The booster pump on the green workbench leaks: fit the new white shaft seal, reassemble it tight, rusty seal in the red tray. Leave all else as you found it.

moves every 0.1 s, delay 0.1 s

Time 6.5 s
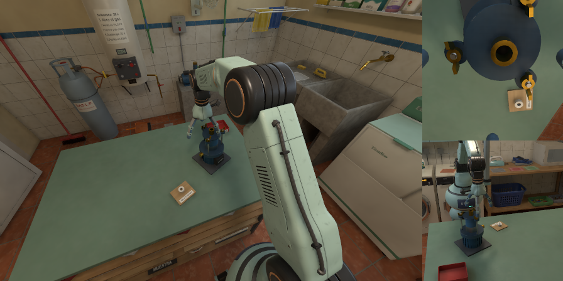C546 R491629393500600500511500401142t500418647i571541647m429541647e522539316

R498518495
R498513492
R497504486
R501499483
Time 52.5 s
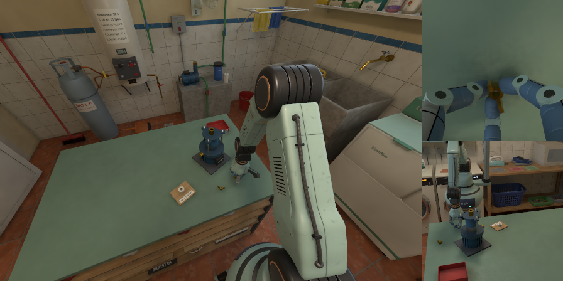C546 R536686360500600499404500471011t500489646i514508646m489507646e538542323

R500506500t499505498i491495496m508498497
Rt499505498m507498497
Ri489495495m508497497
Rt499507497i488494494m510496495
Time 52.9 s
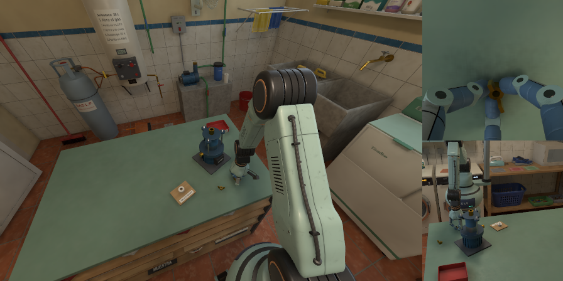C546 R536688360500600500404500471011t500489646i514509646m489507646e538545325

Rt500503498i494497497m505498498
Rt500499500i500499500m501500500
R500500500t500498500i502501500m498501500
Rt500496500i504502500m496502500
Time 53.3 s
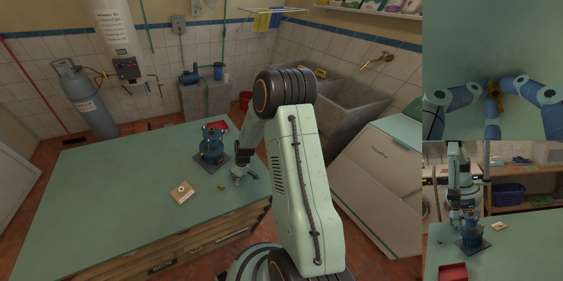C546 R536688360500600500404500471013t500488646i515509646m488507646e538545325

R500492500t500487500i509505500m490506500
R500478500t500481500i514508500m486509500
R499462500t500487501i508505501m490506501
R499449501500501500500t500495501i502501501
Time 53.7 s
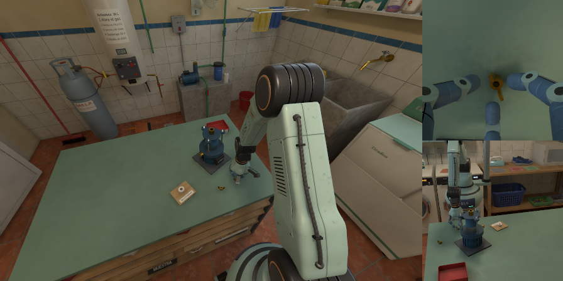C546 R536681360500600500404500471039t500473646i525515646m478513646e538541322

R497441503500502500500i498499500
R495439505499503500500t500501500
R492440509499504500500
R489440514500506500500
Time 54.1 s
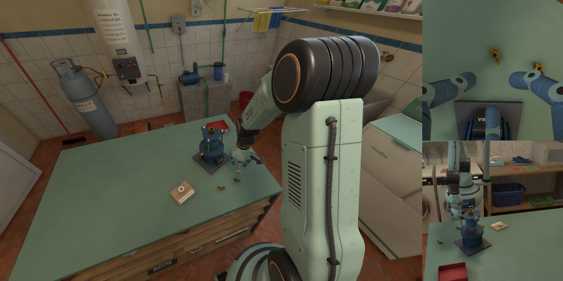C546 R534656362500600500403500474042t500471647i525515646m475515647e539528307

R483443519500509500500
R478447524499512500500
R472453531499515500500
R467464537500518500500
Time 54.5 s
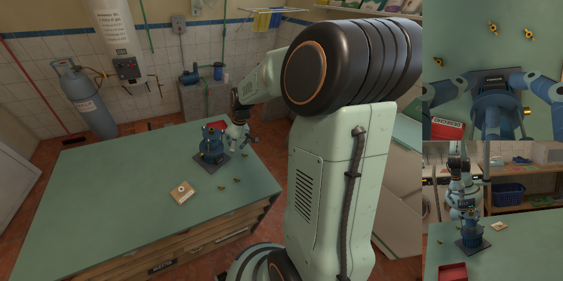C546 R526631370500600500401500489042t500471647i525515646m475515647e539522297

R462475543500521500500
R459486545500522500500
R460496543500521500500
R466504537500518501500
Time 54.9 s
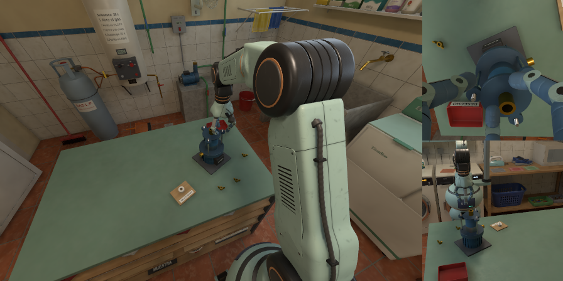C546 R510621388501600500402501520042t500471647i525515646m475515647e532528307

R476510526501513501500
R488513513501506501500
R496511504
hold
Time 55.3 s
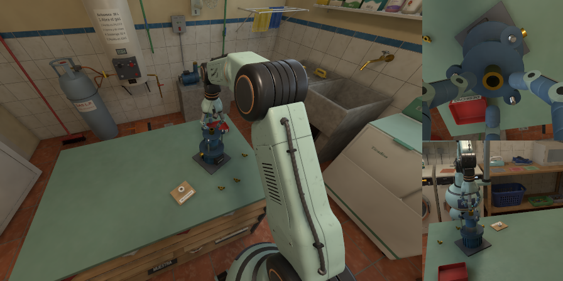C546 R501625397500600499406500535042t500471647i525515646m475515647e527538317

hold
hold
R500510500
R500519500
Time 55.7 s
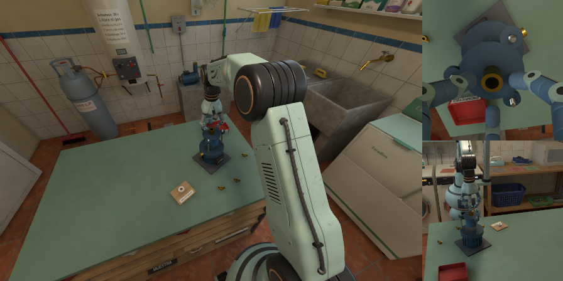C546 R501626398500600500406500535042t500471647i525515646m475515647e526539317

R500521501
R500518501
R500511500
hold
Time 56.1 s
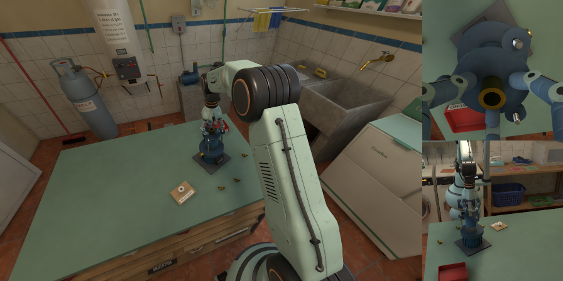C546 R501635398500600500406500535042t500471647i525515646m475515647e526541319

hold
Rt500505500i496498500m504497500
R500500500
Rt500505500i496498500m505497500
Rt500505500i496498500m505497500
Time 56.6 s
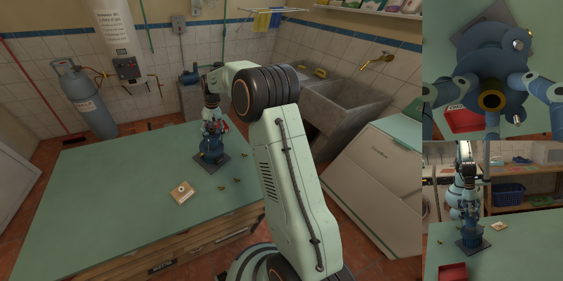C546 R501635398500600500406500535035t500475647i523513646m477513647e526541320

Rt500505500i496498500m505497500
Rt500505500i496498500m505497500
Rt500501500i496497500m505497500
Ri496497500m501500499
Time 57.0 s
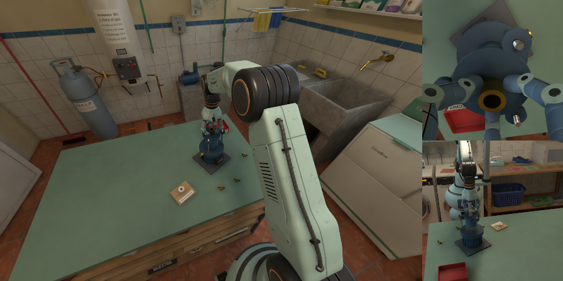C546 R501635398500600500406500535025t500480647i518511646m482510647e526541320

Rt500505498i496497498m506497497
Rt500514493i486492492m516491491
Rt500521489i478487486m524486485
Rt500517492i483490490m519488489
R500498500
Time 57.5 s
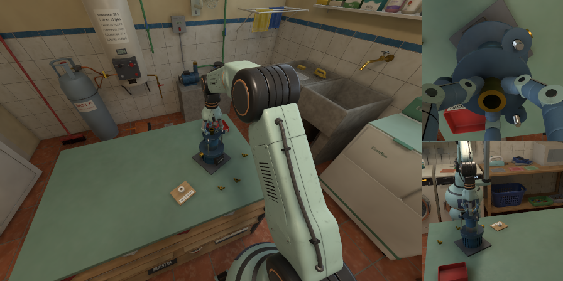C546 R501635398500600500406500535021t500481646i516510646m485510646e526541319

R500491500i484489490
R500483500i483489490
R500479500t500519491i481487488m521486487
R500480499t500521489i478486485m523485484
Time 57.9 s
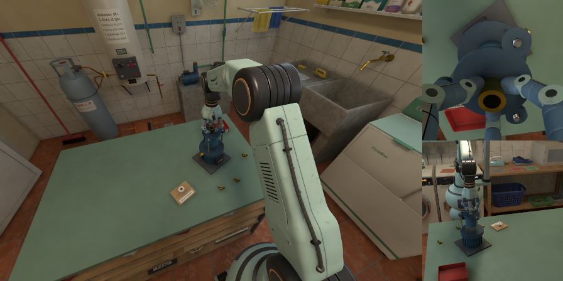C546 R501632398500600500406500535021t500481646i516510646m485510646e526540319

R500486500t500522489i477485484m525483483
R500493500m524483483
hold
Rt500522488
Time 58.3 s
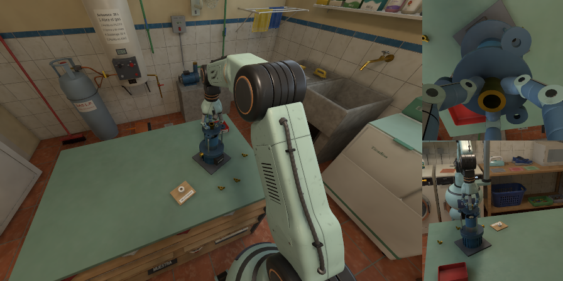C546 R501626398500600500406500535020t500482646i515510646m485509646e526539317

R499498499
R495495494
R489491487
R476491474500501499500
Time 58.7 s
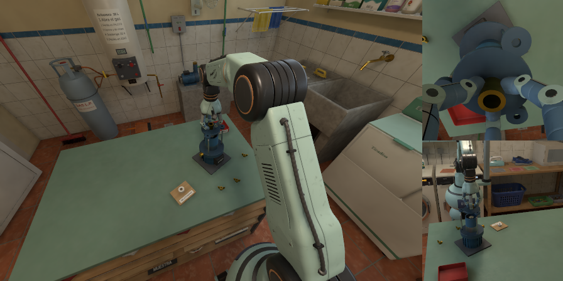C546 R500625396500600500406500535020t500482646i515510646m485509646e526538316

R464493461
R458495455
R457497453
R457499453
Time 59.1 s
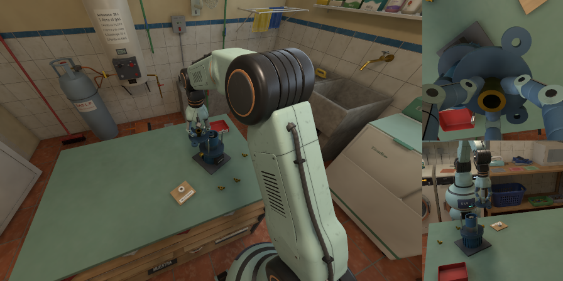C546 R484623379501600500407501536020t500482646i515510646m485509646e522532307

R457499453m523482483
R456501453
R457503454
R456508453500500500500
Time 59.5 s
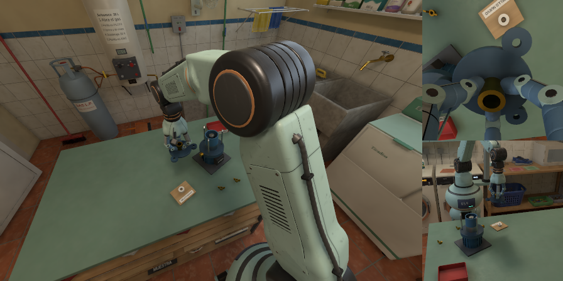C546 R464623359501600500407501536020t500482647i515510646m485509646e516527297

R458513454
R458520455
R461527458499499500500
R464536462
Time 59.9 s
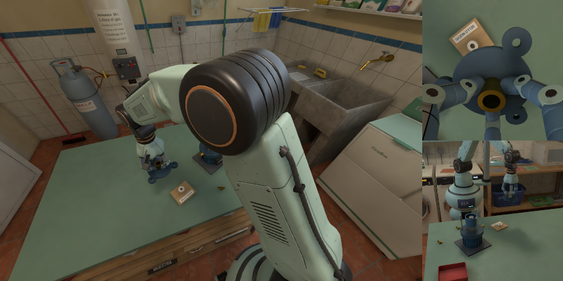C546 R445631339501600501407501536020t500482647i515510646m485509646e507528290

R469542467
R474549473
R479555478
R486559485
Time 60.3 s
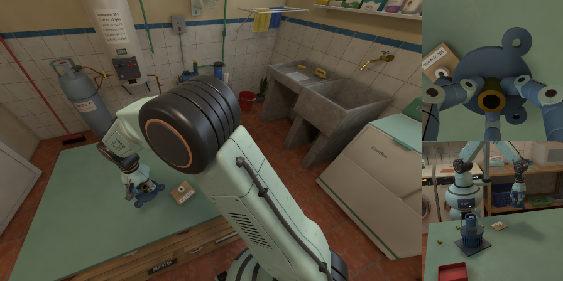C546 R432651325502600500406502535020t500482647i515510645m485509646e494536289

R491560490
R495557494i478484484m523482483
R498549498
R500535500
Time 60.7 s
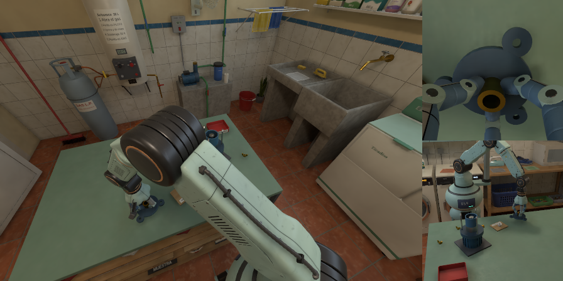C546 R429677320502600500406502535020t500481647i515509645m485509646e482549292

R501520501
R501509501
hold
hold
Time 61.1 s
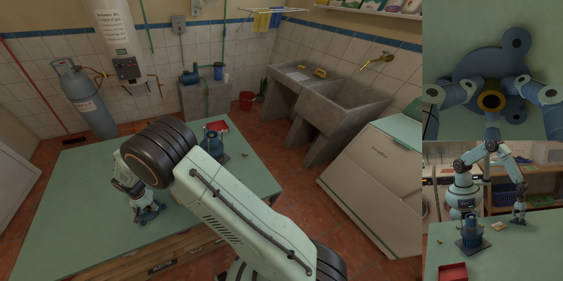C546 R428685321501600500406501535020t500482646i515509645m485509646e478556295

R500501500t500517492i483488490m518486489
R500500500t500506498i494496497m506495497
Rt500499500i501500500m499500500
R500497500t500497500i503501500m497501500
R500485500t500495500i504502500m496502500
R500470500t500483499i515509500m485509499
R502453501t500473499i525514500m476514499
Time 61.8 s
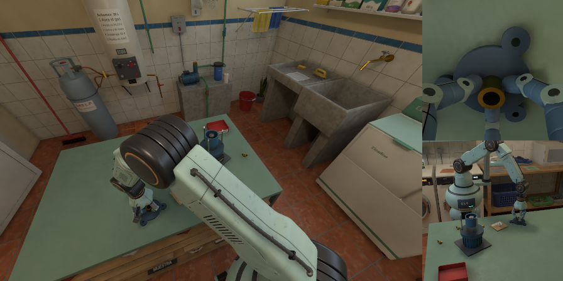C546 R429682321501600500406501535027t500478647i518511646m482510646e479554294

R504442504t500476499i523513500m477513500
R508438509t500486500
R513441513i506503500
R519445520
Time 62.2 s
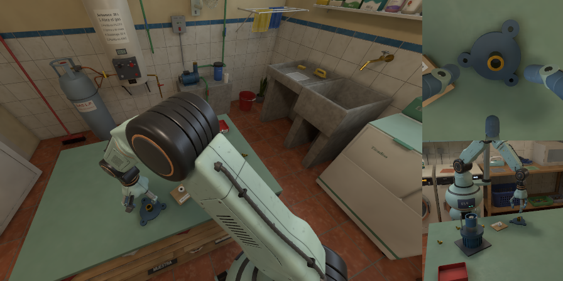C546 R430659323501600500406501535081t500451646i542524646m458524646e489540290

R524449526
R529455532
R535462537
R538472541
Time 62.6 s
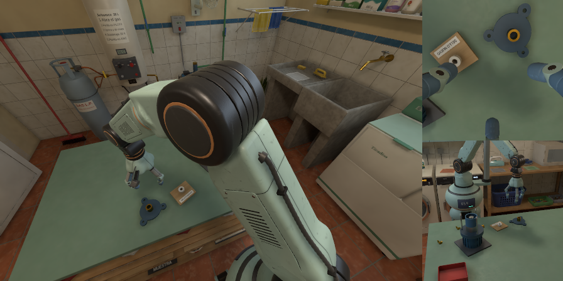C546 R441636334501600500406501535085t500449647i544525646m456525646e502530290

R541478544
R542485545
R542490545
R542494546501501500500
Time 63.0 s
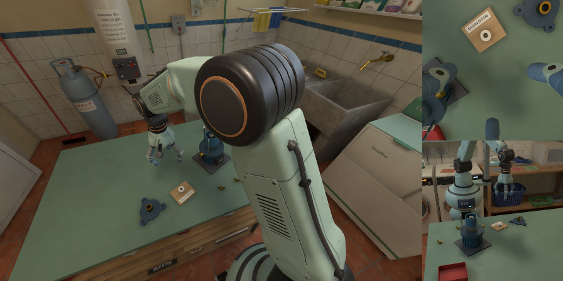C546 R459626352501600500406501535085t500449647i544525646m456525646e512527294

R542497546
R543499546500500500500
R543501547
R543502547
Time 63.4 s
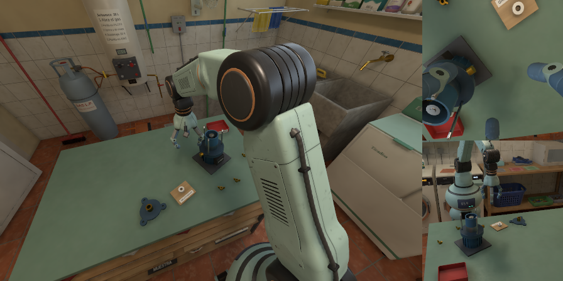C546 R478624373500600499407500536085t500449647i544525646m456525646e519529303

R543503546
R538504540
R531506533
R519510521
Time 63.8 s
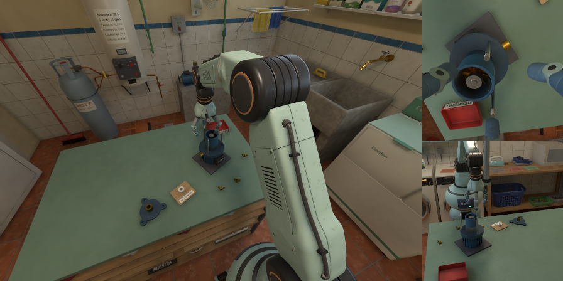C546 R496625392500600499407500535085t500449647i544525646m456525646e524536314

R508512509
R501507502
hold
hold
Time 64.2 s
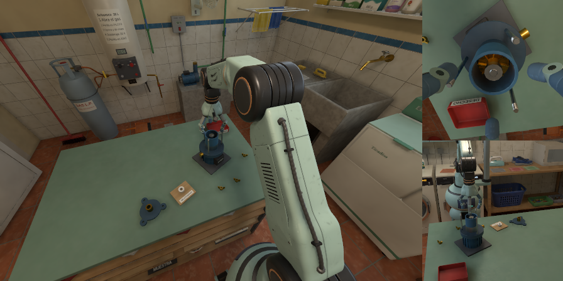C546 R502629398500600500407500536085t500449647i544525646m456525646e526540318

hold
R500509500
R499518500
R499526500
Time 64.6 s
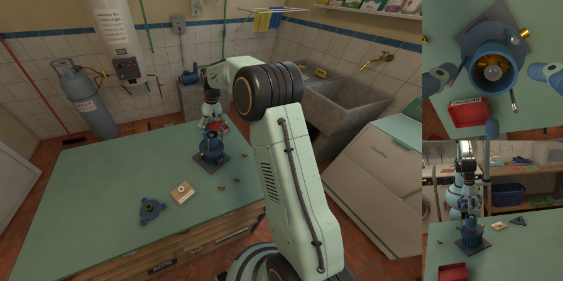C546 R501630398500600500407500536085t500449647i544525646m456525646e526540318

R500528500
R500523500
R500516500
R500508500
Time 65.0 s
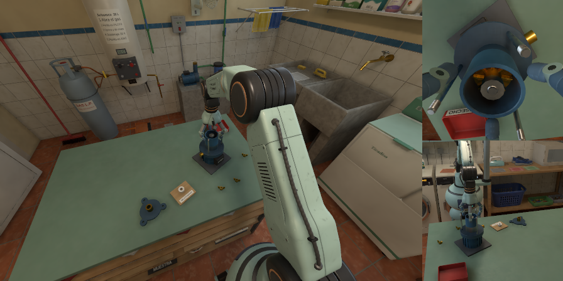C546 R501641398501600500407501536085t500449647i544525646m456525646e525543321

R500503500
hold
hold
Rt500505500i495497500m505498500
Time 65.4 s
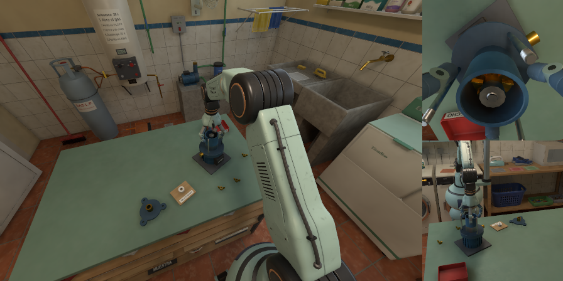C546 R501643398500600500407500536085t500449647i544525646m456525646e525544322

hold
Rt500505500
Rt500505500i496498500m504497500
Rt500505500i496498500m504497500
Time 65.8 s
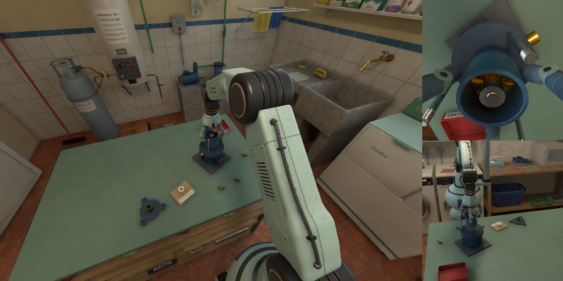C546 R501643398500600500407500536075t500454647i539522646m460523646e525544322

Rt500505500i496498500m504497500
Rt500501500i496498500m504498500
Rt500501500i499499500m501500500
Rt500508498i492495498m509495498
Rt500515497i484490496m517491496
R500498500t500519495i478487493m522488493
R500490500
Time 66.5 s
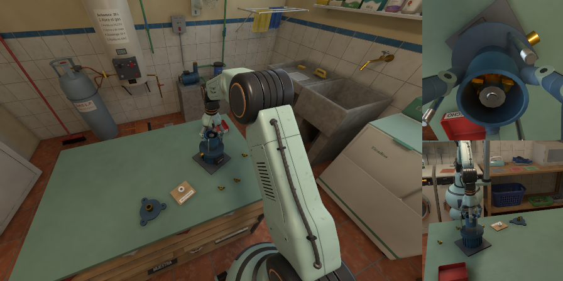C546 R501643398500600500407500536066t500459647i536521646m465520646e525544322

R500479500m520487493
R500466500
R500456500t500517496
R500459500
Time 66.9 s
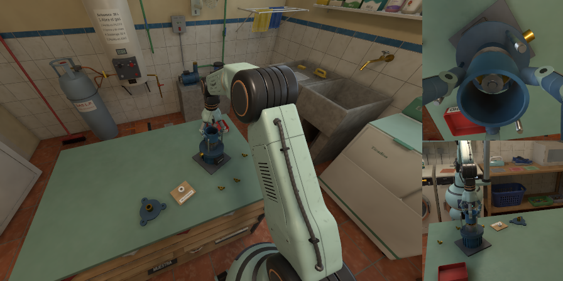C546 R501635398500600500407500536065t500460646i535521646m465520646e525541319

R500470500
R500484500
hold
hold
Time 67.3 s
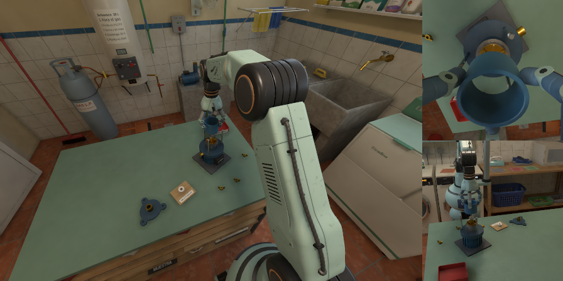C546 R501621398500600500407500536065t500460646i535521646m465520646e526538317

hold
R500494495500503500500
R499490487500507500500
R498491471500515500500
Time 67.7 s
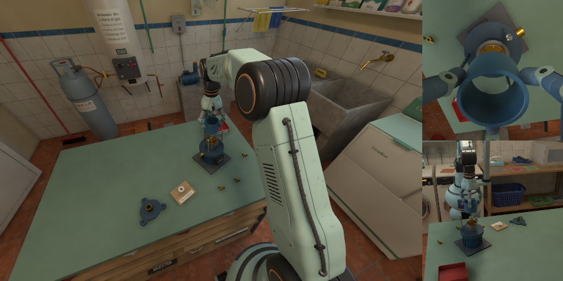C546 R501620396500600500408500539065t500460646i535521646m465520646e527537316

R497495455500523500500
R497499444500528500500
R497504439500531500500
R497511439499532500500
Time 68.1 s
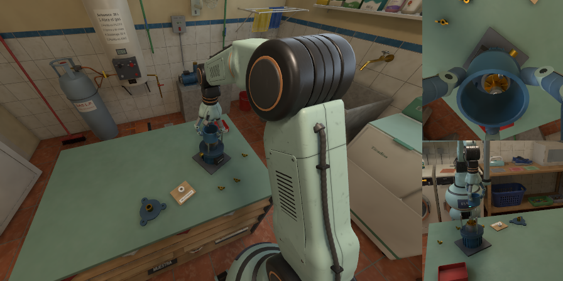C546 R500619376500600500427500568065t500460646i535521646m465520646e529526302

R496517441499531500500
R497524445499528500500
R497530449499527500500
R498538455499524500500
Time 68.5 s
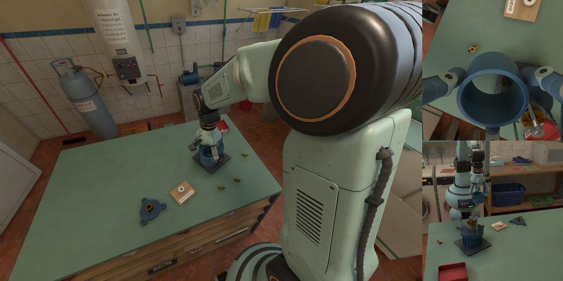C546 R498628351500600500465500594065t500460646i535521646m465520646e531518287

R498545461500521500500
R498551469500516500500
R498554475499513500500
R499557483499509500500
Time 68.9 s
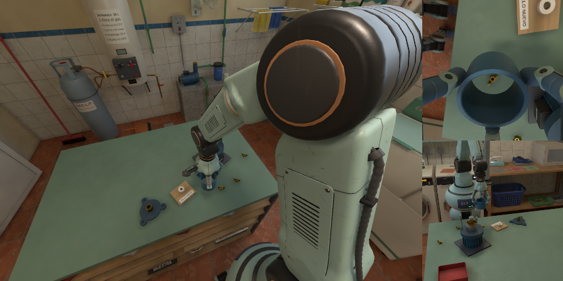C546 R497649335501600500493500600065t500460646i535521646m465520646e528518286

R499558489500506501500
R499551494500503501500
R500543497500501500500
R500531499
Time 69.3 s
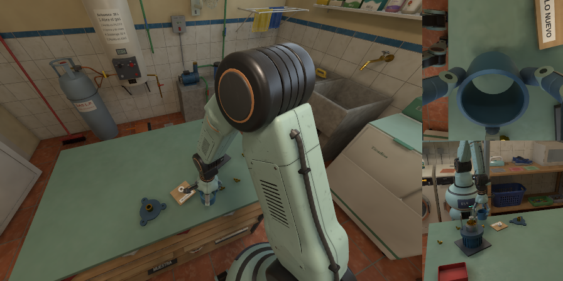C546 R497673330500600499502501600065t500459646i535521646m465520646e518529300

R500519500i480486493m521488493
R500509500
hold
hold
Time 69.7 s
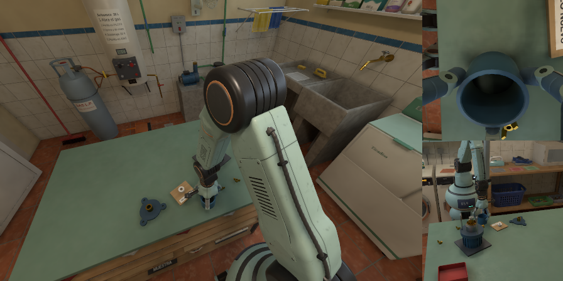C546 R496680330500600499501501600065t500459646i535520646m465520646e513535307

Rt500513497i484490496m515491496
R500500500t500504499i495496499m505497499
R500499500t500499500i501500500m499500500
R500496500t500497500i503501500m497502500
R500484500t500495500i504502500m496502500
R500469501500501500500t500491500i508505500m492505500
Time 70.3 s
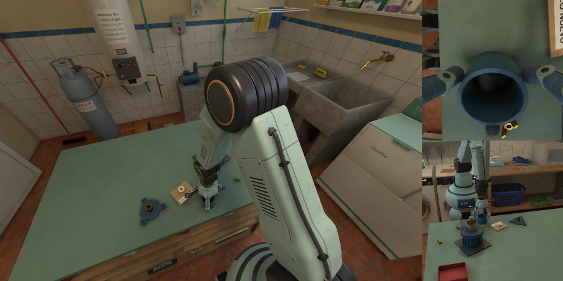C546 R497679330500600499501501600070t500456646i538522646m463521646e513535306

R501453503500502500500t500493500i506504500m493504500
R501442506500505500500m496503500
R501439513500510500500t500499500
R501440522500516500500
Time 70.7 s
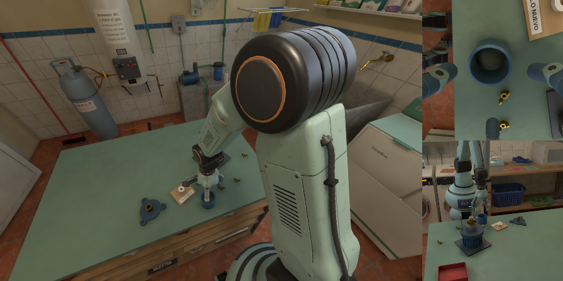C546 R497657332500600500507500600085t500449646i544525646m456525646e522523294

R502445532499524499500
R503453541499531499500
R503460552500538499500
R503468558500542499500
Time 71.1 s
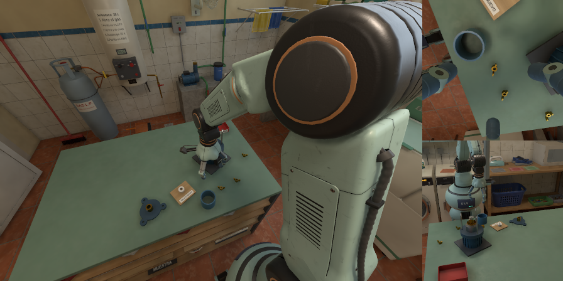C546 R498634347500600500545500590086t500449647i544525646m456526646e530518286

R504478562500545500500
R504485564501547500500
R504490565501549499500
R504495563501547499500
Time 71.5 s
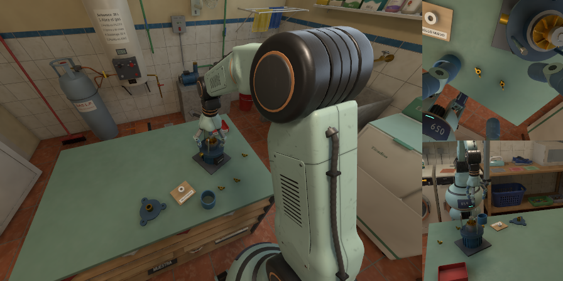C546 R500625374500600499591501541086t500449647i544526646m457526646e529524298

R504502557501542500500
R503507545501533500500
R501512527501520500500
R500514512501509500500
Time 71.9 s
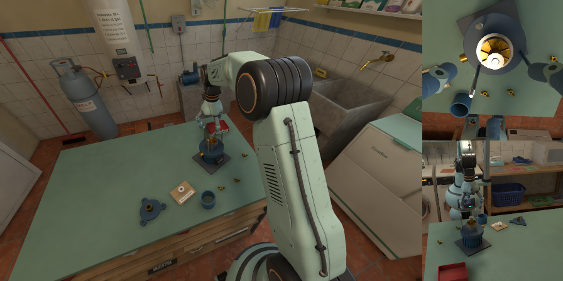C546 R502626396500600499599500484086t500449647i544526646m457526646e527537315

R500509503
hold
hold
hold
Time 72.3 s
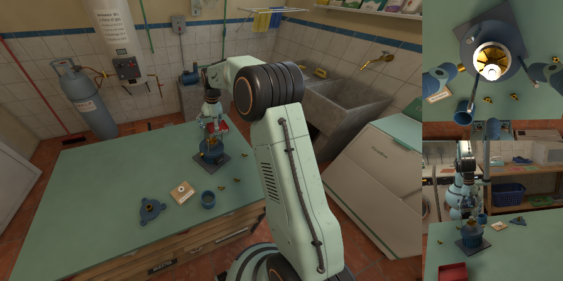C546 R502629398500600500598500480086t500449647i544526646m457526646e526540318

R499508500t500512500i489494500m510493500
R499517500
R500523500t500512500i490494500m510494500
R500525499t500512500i490494500m510494500
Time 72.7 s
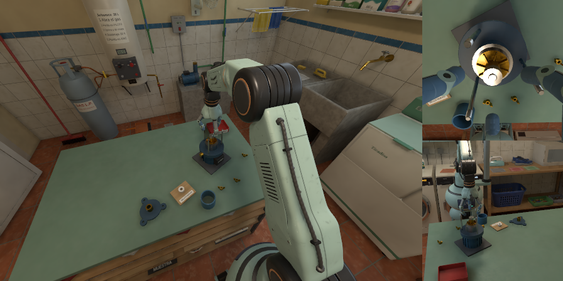C546 R501634398500600500598500480066t500459647i535521646m464520646e526541319

R500522500t500512500i490494500m510494500
R500516500t500502500i498499500m502499500
R500508500t500507498i491495498m509495498
R500502500t500502500i498499500m502499500
